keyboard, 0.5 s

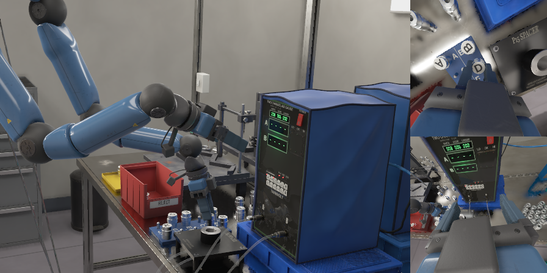R 68 310 1214, 73 49 49, 56 0 -83, 94. L 37 637 1546, 29 95 -7, -24 0 -97, 29. Base. Camera 707, 1 24 97, 100 -4 0

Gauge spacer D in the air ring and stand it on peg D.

L> f11 x29
